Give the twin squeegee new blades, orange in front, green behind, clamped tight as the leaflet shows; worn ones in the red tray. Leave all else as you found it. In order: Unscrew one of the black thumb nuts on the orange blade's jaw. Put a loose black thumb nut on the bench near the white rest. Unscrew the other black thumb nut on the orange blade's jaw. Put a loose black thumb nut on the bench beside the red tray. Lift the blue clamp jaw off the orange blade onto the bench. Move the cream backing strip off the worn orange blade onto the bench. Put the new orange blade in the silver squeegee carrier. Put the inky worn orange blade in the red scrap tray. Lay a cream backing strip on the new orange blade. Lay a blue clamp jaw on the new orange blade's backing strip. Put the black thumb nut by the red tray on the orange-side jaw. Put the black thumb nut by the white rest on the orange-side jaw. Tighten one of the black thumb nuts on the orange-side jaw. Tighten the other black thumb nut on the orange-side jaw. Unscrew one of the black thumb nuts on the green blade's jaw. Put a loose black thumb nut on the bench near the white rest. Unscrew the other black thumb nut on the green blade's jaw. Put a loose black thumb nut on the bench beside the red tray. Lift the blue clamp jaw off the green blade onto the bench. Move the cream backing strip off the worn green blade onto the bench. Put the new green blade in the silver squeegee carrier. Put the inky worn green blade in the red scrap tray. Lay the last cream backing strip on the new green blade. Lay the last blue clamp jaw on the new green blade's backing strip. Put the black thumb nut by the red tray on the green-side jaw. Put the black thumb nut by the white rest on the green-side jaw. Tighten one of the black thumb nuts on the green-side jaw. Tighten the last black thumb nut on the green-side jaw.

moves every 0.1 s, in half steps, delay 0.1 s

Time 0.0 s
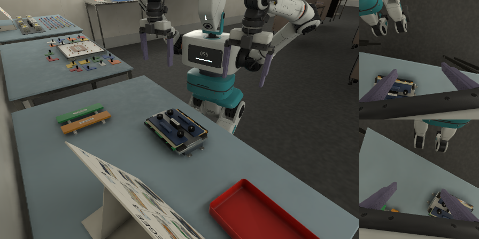C536 R476585480500600500583500444128e462532553 L559584428500600500583500444128e621538466

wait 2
L506498499
L512498497498500502500
L521496494498500504500
L529496491497502506500
L535496490497502506500e535508512
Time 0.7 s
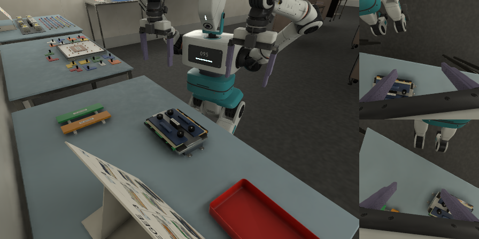C536 R476585480500600500583500444128e462532553 L562583427498600499583501444128e623539467

L541496491497502506500e540510517
L547496491495504507500e549516516
L551500492495506509500e557526515
L553506492495506511500e559532515
L553510494494508513500e560538517
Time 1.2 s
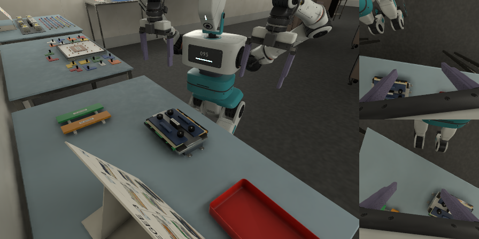C536 R476585480500600500583500444128e462532553 L575583425489599495580506441128e636543470

L551514496494510513500e561546515
L549520497494514513500e559554513
L540526499494516515500e555564508
L530532501494520517500e552572506
L518536504492524517500e544578501
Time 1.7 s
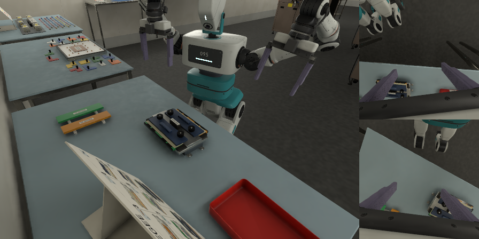C536 R476585480500600500583500444128e462532553 L588589424473596492571513430128e653558474

L504538504490528519500e535584494
L487538507490532519500e524588487
L473534511490536521500e510588479
L458528513488540521500e501582476
L448520516486544520500
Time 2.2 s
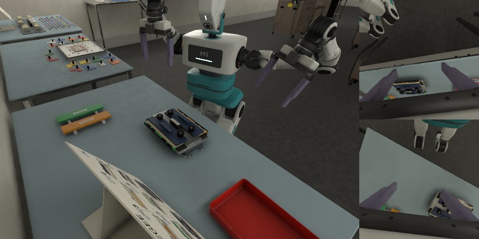C536 R476585480500600500583500444128e462532553 L585598426452588494543517411128e662583471

Re500500502 L441512519484546520500e480566465
L437506523484548518500e472560461
L435502525482552516500e465542458
L437504527480554514500e460532459
L441504527479556510500e458522459
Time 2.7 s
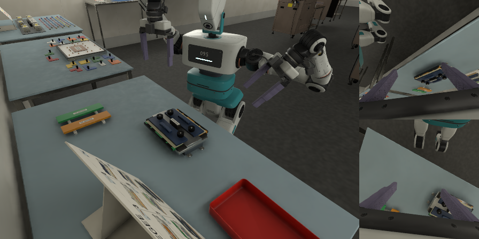C536 R476585480500600500583500444128e462532553 L568601432438578507495504400128e655599461

L443508526475558507500e456508461
L445510526471560505500e456498463
L449512526470562501500e458488465
L455514525470562499500e457480467
L459514524470560499500e459476471
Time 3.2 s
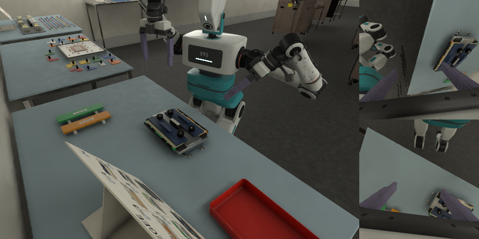C536 R476585480500600500583500444128e462533553 L553604440444580522441480422128e642601450

L463514522468558496500e459470473
Re498498502 L469512521468558494500e460464477
Re500500500 L474512519470556495500e462460482
L478510516473552493500e465458486
L485508510473550491500e465456488
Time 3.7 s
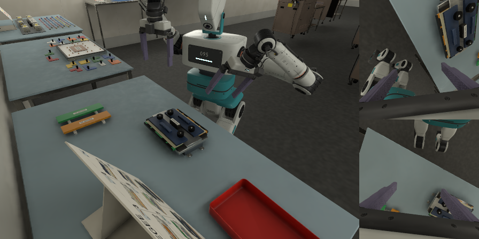C536 R476585480500600500583500444128e462532553 L544608446462589524409468473128e630592443

L489508507475548489500e469454492
L493508505477544489500e472454497
L496506502477540489500e478452501
L500502498479538488500e481452504
L504500496481534488500e481460504
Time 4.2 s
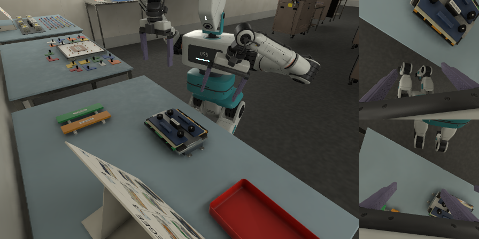C536 R476585480500600500583500444128e462532553 L542609447481597515405478521128e622579441

L505500494485528488500e485462506
L507500493487526488500e487462509
L507498491487522490500e489468509
L507498493489518491500e491474507
L507498493491514491500e493476507
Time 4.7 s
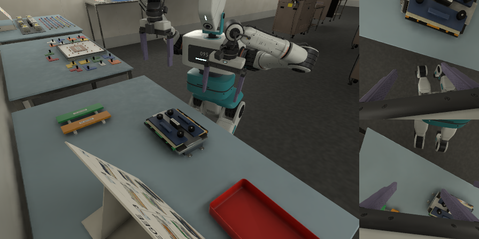C536 R476585480500600500583500444128e462532553 L543609445494600505412493547128e618569443

L507498493493512493500e495478507
L505498494494510495500e497486506
L504500498496506496500
L502500498
hold
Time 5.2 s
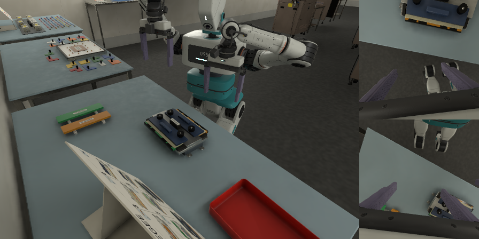C536 R476585480500600500583500444128e462532553 L545609444500600500417500556128e616564445

hold
hold
R500494500e500494500 L500494502e502492500
R500482500e500482500 L500482500e502480500
R500468500e500468500 L500468500e502468500
R500456500e500460500 L500456500e500460500
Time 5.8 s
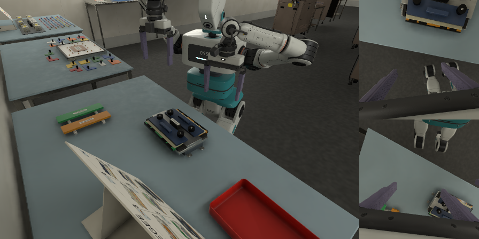C536 R476583480500600500583500444128e462531553 L545607444500600500417500555128e616562445

R500446500e502458498 L500446500e498454502
R500452500e502460498 L500452500e500458500
R500460500e500460500 L500460500e500462500
R500464500e500460500 L500464500e502462500
R500464500e500460502 L500464500e502462500
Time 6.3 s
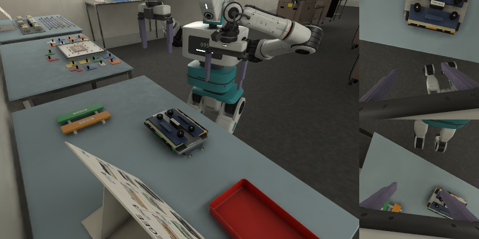C536 R476571480500600500583500444128e462519552 L545594444500600500417500555128e616550445

R500460500e500460500 L500460500e500460500
R500460500e498460500 L500460500e500460500
R500462500e498460500 L500462500e500460500
R500462500e500460500 L500462500e502462500
R500468500e498462502 L500468500e502464498
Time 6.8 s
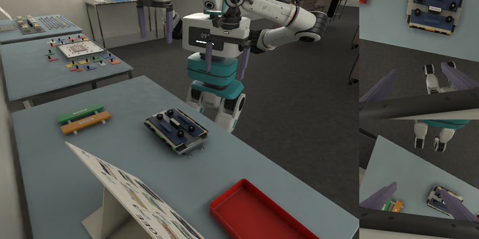C536 R476560480500600500583500444128e462508552 L545583444500600500417500555128e616539445

R500482500e496470502 L500482500e502474498
hold
hold
hold
hold
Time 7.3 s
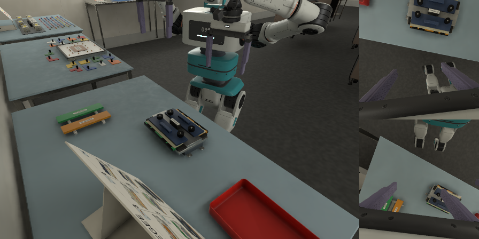C536 R476556480500600500583500444128e461502553 L545579444500600500417500555128e616534445

hold
B500500502
B500500507
B500500514
B500500523
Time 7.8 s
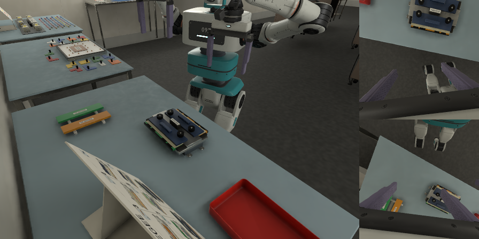C536 R477555479500600500584500445128e462502552 L546579444500600500416500554128e617534445

B500500531
R502498498 B500500539
B500500546
L502500500 B500500553
B500500558
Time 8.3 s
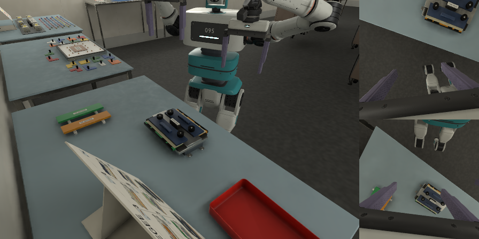C536 R489555469500600500591500458128e463502540 L563579444500600500409500541128e631534454

B500500564
B500500569
R502500500 B500500573
L502498500 B500500575
B500500578
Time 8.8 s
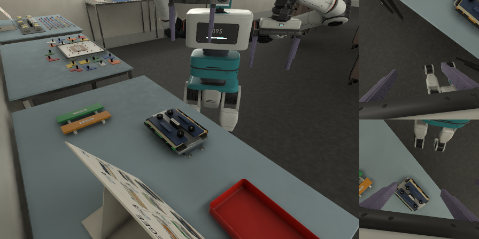C536 R515555455500600500599500483128e471502517 L592579450500600500401500516128e655534477

R500500500 B500500580
B500500581
B500500580
B500500579
B500500578
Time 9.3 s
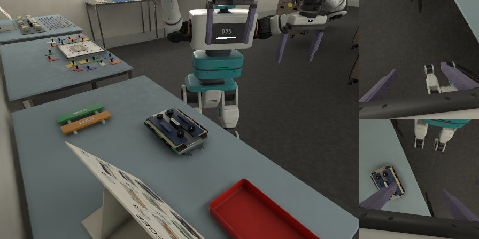C536 R548555447500600500599500514128e487502493 L624579466500600500401500485128e675534511

B500500576
B500500572
B500500567
B500500562
B500500557
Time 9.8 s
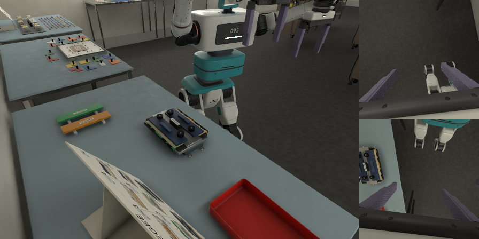C536 R579555450500600500591500541128e508502477 L646579489500600500409500459128e683534547

B500500551
R498500500 B500500544
L498500498 B500500536
B500500529
B500500521
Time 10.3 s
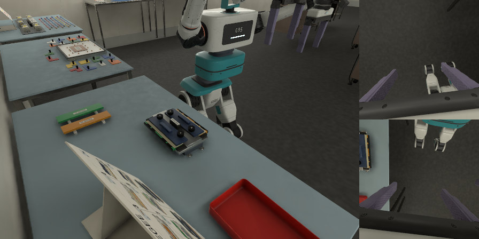C536 R597555456500600500583500556128e524502470 L657579506500600500418500443128e683534571

B500500513
R498500498 L498500498
B501500497
B503500489
B506500481
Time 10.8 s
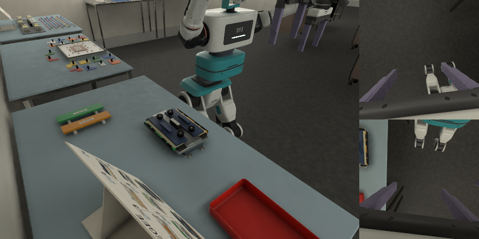C536 R600555456500600500581500558128e527502468 L658579508500600500419500441128e682534576

B508500474
B510500467
R498500500 B511499460
B513499453
L498500498 B515499447
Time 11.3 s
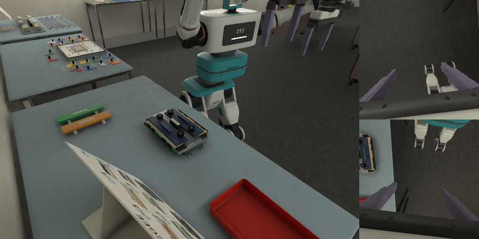C536 R589555447500600500588500548128e520502468 L654579491500600500412500452128e686534558

B517499441
B519499436
R498500500 B520499432
B521499428
B521499425
